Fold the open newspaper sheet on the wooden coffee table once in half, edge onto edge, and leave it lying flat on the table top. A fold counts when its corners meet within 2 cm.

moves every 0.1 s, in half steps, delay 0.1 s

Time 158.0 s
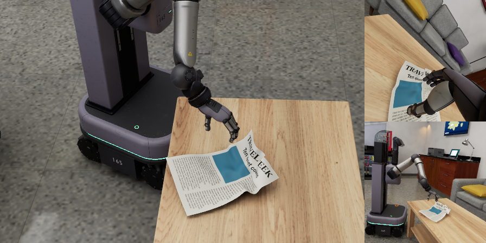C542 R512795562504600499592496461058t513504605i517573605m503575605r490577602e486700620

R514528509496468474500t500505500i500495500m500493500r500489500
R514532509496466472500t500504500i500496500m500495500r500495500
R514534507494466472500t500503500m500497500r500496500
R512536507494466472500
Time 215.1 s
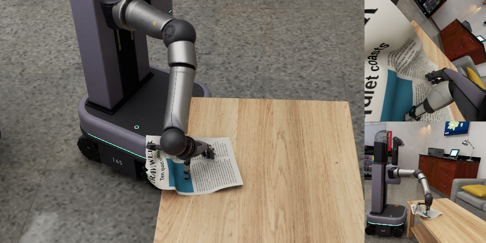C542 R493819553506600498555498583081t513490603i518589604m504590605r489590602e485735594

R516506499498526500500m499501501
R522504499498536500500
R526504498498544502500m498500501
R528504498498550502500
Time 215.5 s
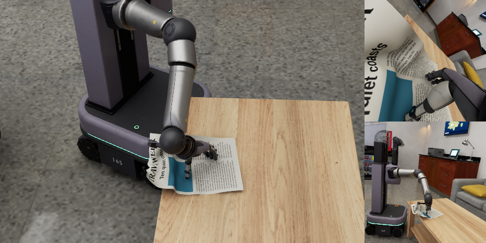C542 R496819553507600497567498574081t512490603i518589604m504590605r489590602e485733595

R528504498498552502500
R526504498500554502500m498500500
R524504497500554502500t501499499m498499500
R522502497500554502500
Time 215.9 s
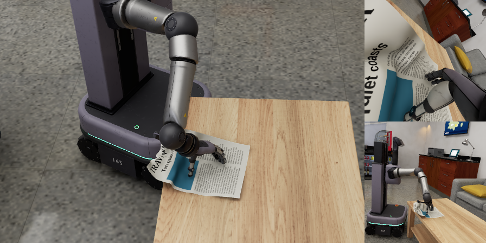C542 R500819553505600495585498553081t512490603i518589604m504590605r489590602e487730597

R522502499498554502500t501500499
R520504499498552502500t501501500
R518504499500552502500t501502501
R516504497500552502500t500503501
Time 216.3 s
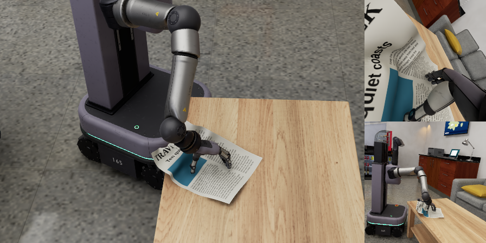C542 R503819552503600494596498526081t513489602i518589604m503590605r489590602e489726601

R514504497500554502500t500504501
R512504499500554502500t500505501
R512504499500554502500t501505501
R510506499500554500500t501505501
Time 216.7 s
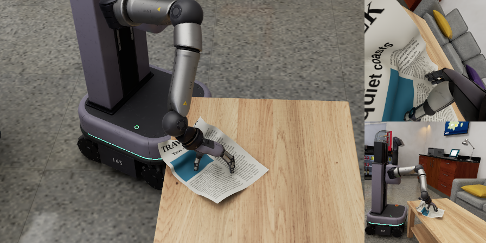C542 R506819552501600493600498497081t512492603i518590604m503590605r489590602e491723604

R508506498500554500500t502504501m499498501
R506506500500554500500t502503501
R506504500500552500500t503502500i500499500
R504506500500552500500t504501500
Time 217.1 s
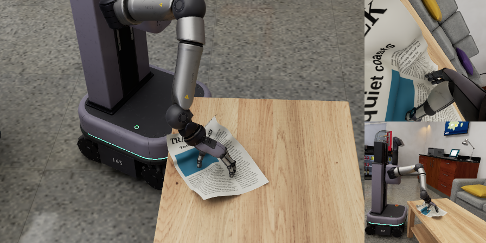C542 R507819551499600493595498469081t511493603i518589604m503590605r489590602e492721608

R502506500500554500500m500498500
R500506500502554500500
R498506500502554500500
R496506500500554500500t504502501
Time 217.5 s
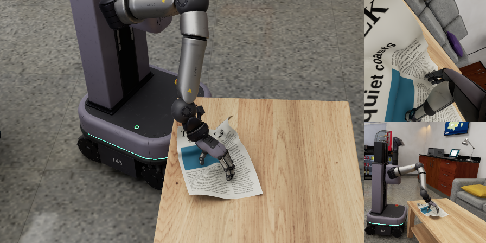C542 R508819551498600493582498443081t512492603i518589604m503590605r489590602e494719612

R494506500500554502500
R494504502500554500500t504502501m500498501
R492504502500552500500
R490506501500554500500t504502500
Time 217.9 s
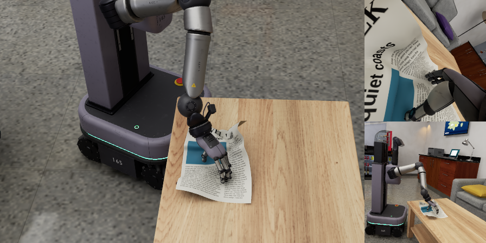C542 R507819550495600494562498422081t513492603i518589604m503590605r489590602e496718617

R488506501500552500500
R486506503500554500500i500499500
R486506503500554500500i500498500
R484504503500554500500t502501500i500497500
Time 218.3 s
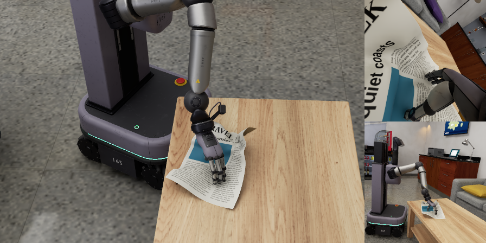C542 R505819550494600496537498407081t514493603i518588604m503590605r489590602e498718620

R484506503500554500500i500496501
R482506503500554500500i500496501
R480506503500554500500i500495502
R478504503500552500500t501500501i500495502
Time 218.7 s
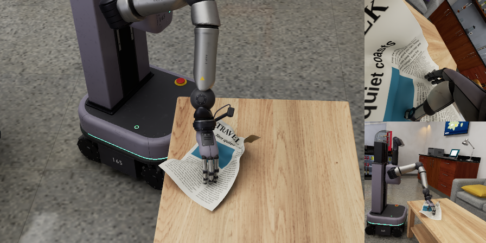C542 R502819550493600498508498400081t514493603i518585605m503590605r489590602e500719623

R474504502500552500500i500494502m500498500
R472504504500554500500i500494501
R470506504500554500500
R470506504500554500500t500502500
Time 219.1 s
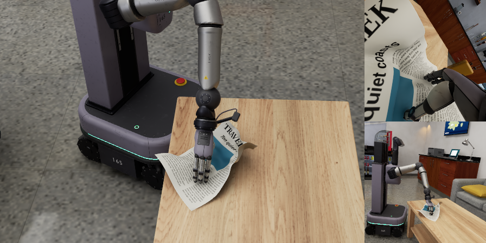C542 R499819551493600499480498402080t515492603i518581606m504588605r489590602e501721625

R468504504502554500500t499502500i499497501m500501500
R468504506502552500500i499497501
R468504506502548500500
R470504506502542500500t499501500i499497500m500501500
